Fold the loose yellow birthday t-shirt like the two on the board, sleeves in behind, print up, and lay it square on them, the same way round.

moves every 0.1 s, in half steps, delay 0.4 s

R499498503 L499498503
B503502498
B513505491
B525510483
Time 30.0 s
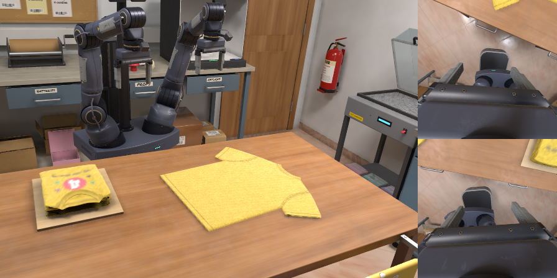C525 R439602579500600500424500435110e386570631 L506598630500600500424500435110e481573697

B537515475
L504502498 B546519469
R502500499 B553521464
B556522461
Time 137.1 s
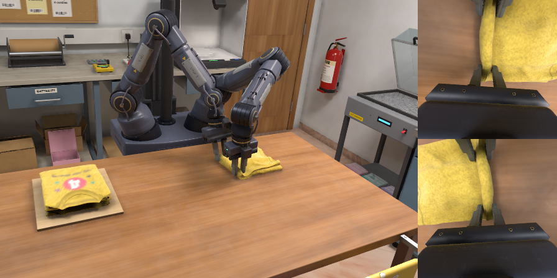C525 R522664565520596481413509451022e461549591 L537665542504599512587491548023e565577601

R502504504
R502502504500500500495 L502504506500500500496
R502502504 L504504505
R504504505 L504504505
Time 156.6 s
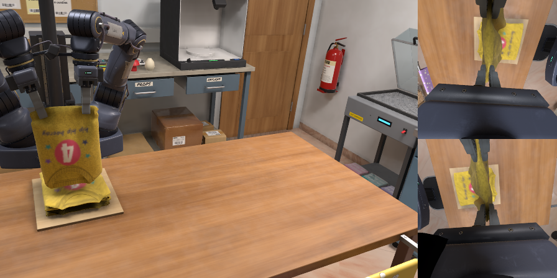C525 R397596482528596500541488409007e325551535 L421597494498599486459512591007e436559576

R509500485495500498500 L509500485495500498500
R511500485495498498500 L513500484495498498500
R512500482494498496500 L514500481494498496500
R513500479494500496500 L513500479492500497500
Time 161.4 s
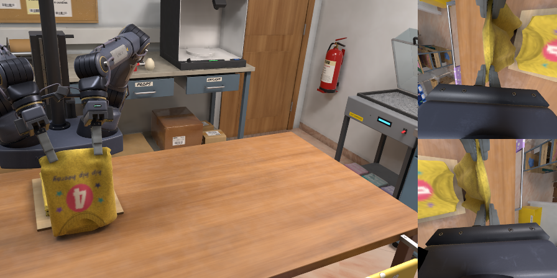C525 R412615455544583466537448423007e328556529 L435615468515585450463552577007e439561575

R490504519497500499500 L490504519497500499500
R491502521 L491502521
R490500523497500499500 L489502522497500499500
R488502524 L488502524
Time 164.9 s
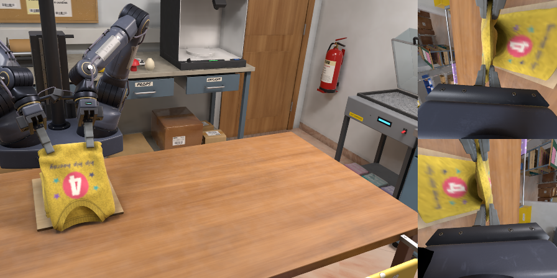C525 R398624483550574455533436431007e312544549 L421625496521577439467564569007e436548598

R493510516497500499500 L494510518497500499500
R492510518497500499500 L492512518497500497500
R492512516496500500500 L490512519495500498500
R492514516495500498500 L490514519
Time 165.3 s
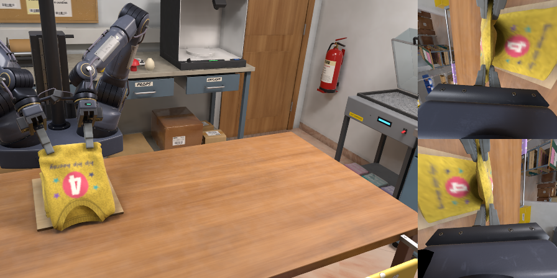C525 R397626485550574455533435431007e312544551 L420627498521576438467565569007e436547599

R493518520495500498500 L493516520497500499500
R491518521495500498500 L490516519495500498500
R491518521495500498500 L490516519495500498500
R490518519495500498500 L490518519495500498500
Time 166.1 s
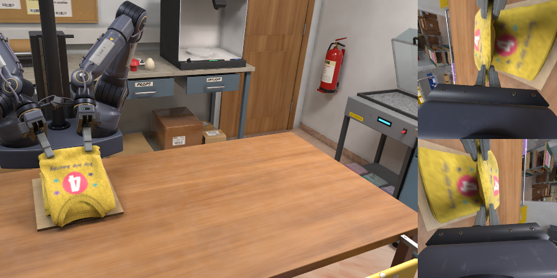C525 R394633492552570450531430435007e317541558 L417633505523572434468569565007e433546601

R492520516492500497500 L490522517495500498500
R491520515492500497500 L492520516495500498500
R492520516495500498500 L494520518495500498500
R493520514495500498500 L493520516495500498500
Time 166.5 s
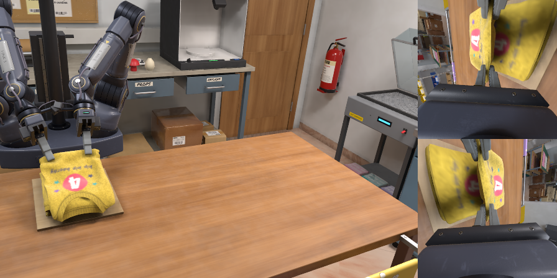C525 R392638496553567448530428438007e330540570 L416638509524568431470573562007e432546600

R493518514495500498500 L493518514495500498500
R492516512495500498500 L493516514495500498500
R494514511495500498500 L494514511497500497500
R494512511 L494512511497500497500
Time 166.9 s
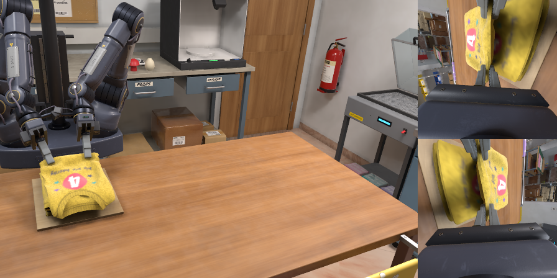C525 R391643500554564446529425441007e343543577 L414643512525566429471575559007e431547596

R496512510497500497500 L495512509495500498500
R495510509497500497500 L495510509
R495510509497500499500 L497508508497500499500
R496506506497500499500 L497506508497500499500
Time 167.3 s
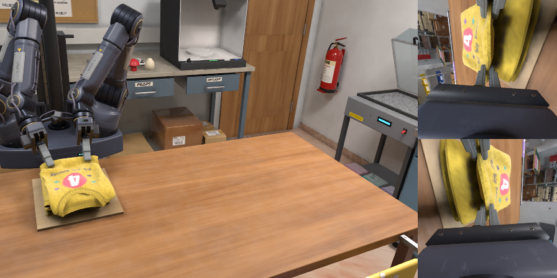C525 R390646502555561443528422444007e352547581 L413647514526563427472578557007e431548593

R498504505 L498504505
hold
hold
R498498501
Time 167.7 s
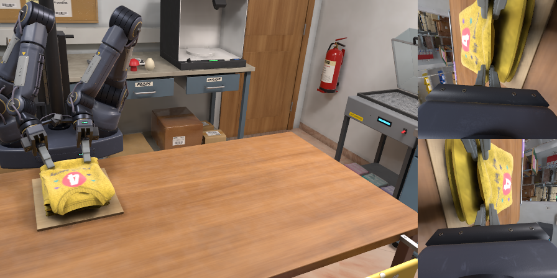C525 R389649503556559442527421445007e358550583 L412649516527561425473579555007e430549590

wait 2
R497498503 L497500503
R498500505 L498500505
R497500508 L496500506
R495500509500502500500 L497500508499502498500
R495500509 L495500509
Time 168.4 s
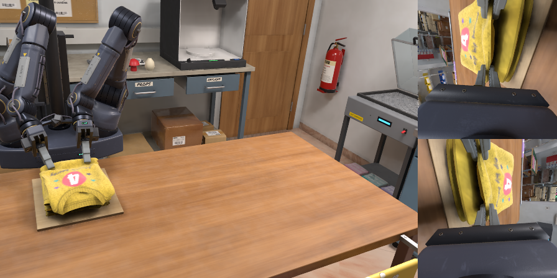C525 R389649503556559442527421445007e359551583 L412649516527560425473579554007e430549589

R496500510 L495500509
R494500511498502501500 L495502509500502500500
R492500512 L494502511
R494502511500502500500 L494500511
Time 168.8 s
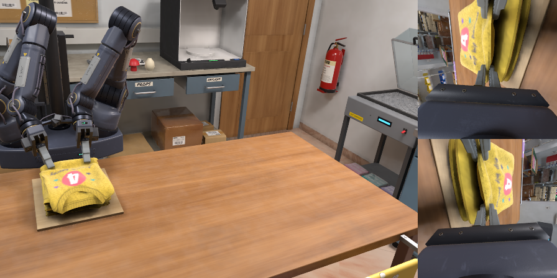C525 R388649505556559441526421445007e359551584 L412650517527560425474580555007e430550589

R494502511 L494500511500502500500
R494502511 L494502511
R494500511499502498500 L494502511500502500500
R494500511 L493500509
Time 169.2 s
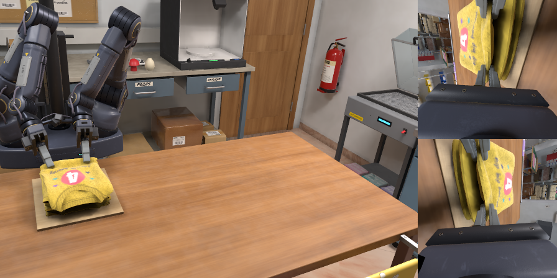C525 R387649507555559440526420445007e359551587 L411650519526560425475580555007e430549589

R494500511500502500500 L495500509500502500500
R494500511 L495500509
R495500509 L497502508
R496500506 L496502506
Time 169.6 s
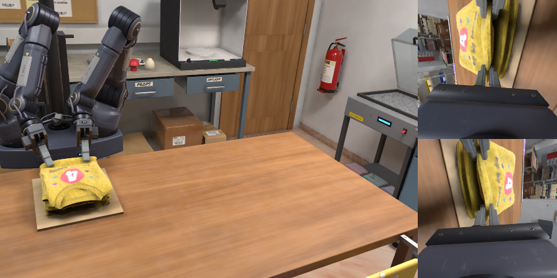C525 R386650509554559440525420445007e360552589 L410651521525560424475580555007e430549589

R496500506500502500500 L496500506500502500500
hold
hold
hold
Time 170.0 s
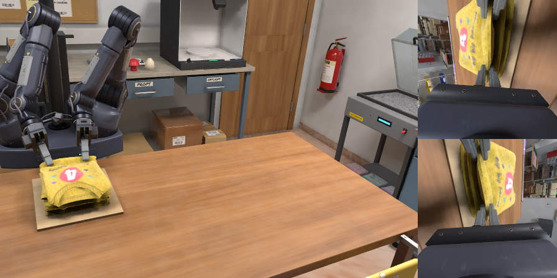C525 R385650511554559440524421444007e359552591 L409651522524560424476580555007e430549589

hold
hold
R499498503500500500508 L499498503500500500508
R499498503500500500515 L499498503501500502515
R499496503 L497498503503500501500
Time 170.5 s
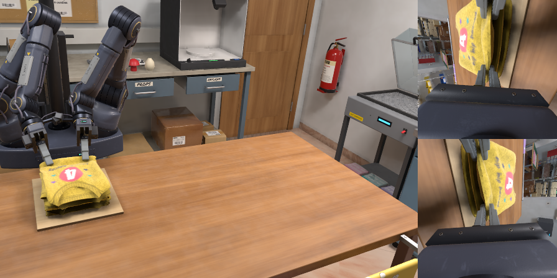C525 R385650511553559439524421444007e360552592 L409651523524560424476580556007e430549589

R497496503503500501519 L497496503503500501519
R498494505 L498494505503500501500
R498494505503500501500 L498494505503500501500
R496494506503500503500 L496494506505500502500
R494494507505500502500 L494494507505500502500
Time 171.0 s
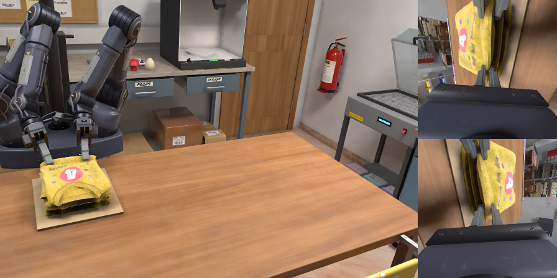C525 R385650511553559439524421444024e359552592 L409651523523561424476579556007e430549590

R494492511505500502500 L494492511505500502500
R493492514506500504500 L493492514506500504500
R492492516508500503500 L492492516508500503500
R492492516508500503500 L492492516508500503500
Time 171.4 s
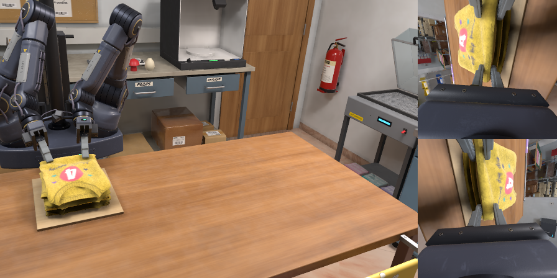C525 R384649512552562441525423442026e355549592 L408650524522564426474577559023e430548593

R492490516508500503500 L492490516508500503500
R492488516510500504500 L492488516509500505500
R493488514510500504500 L495488513510500504500
R496488510510500504504 L496488510510500504504
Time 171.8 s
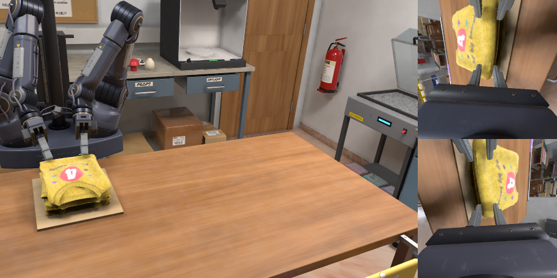C525 R383648515551566444527427438026e346545591 L407648527521568429473573562026e430546598

R497486510511500506500 L495484509510500504500
R497482508511500506508 L495482509513500505508
R495478509513500505500 L497478508513500505500
R494476507514500507503 L499476507514500507511
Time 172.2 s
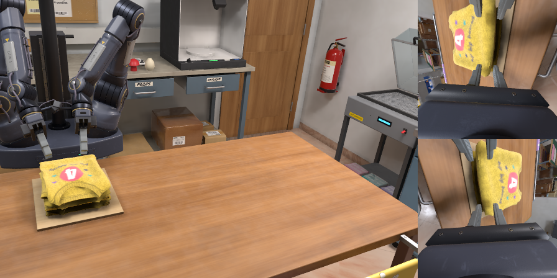C525 R382646518549571449529432433026e332541589 L406646530519573434470568567026e430544604

R495474504514500507500 L499474507514500507500
R496472502514500507504 L500474506514500507504
R496470500513500505500 L504472505513500505500
R496470500513500505504 L505470502513500505504
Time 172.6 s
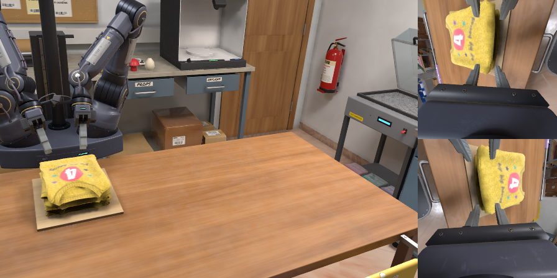C525 R381642519545578457532440427037e316539580 L405642531516579441468560573037e432543611

R496466495513500505500 L509466501514500507500
R498464490513500505504 L512466497513500505504
R501462487514500507500 L514462492513500505500
R502460484512500508504 L517460489513500505504
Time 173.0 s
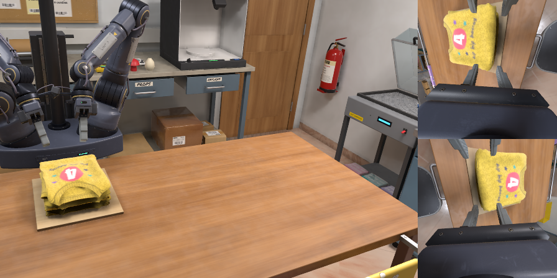C525 R380636519541584465535450421045e301541570 L405636532511586450465551579045e433543616

R502460480511500506500 L518458486514500507500
R502460478513500505503 L516460487513500505504
R502460478511500506500 L518460486510500504500
R502462480510500504504 L518462486510500504503
